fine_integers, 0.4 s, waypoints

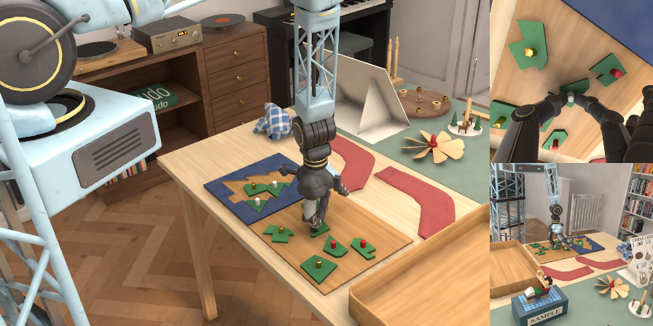R 649 -117 43, 6 0 -100, 99 10 6, 8, tips 0 -18 176, 30 122 158, 0 14 178, -30 119 162. Camera -253 -632 861, 66 55 -52, 59 -80 -9
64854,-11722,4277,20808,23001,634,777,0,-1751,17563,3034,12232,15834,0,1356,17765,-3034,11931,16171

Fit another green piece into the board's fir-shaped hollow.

64866,-11720,5139,20809,23000,635,0,0,848,16261,3034,10966,16752,0,-2410,15494,-3034,10968,16918
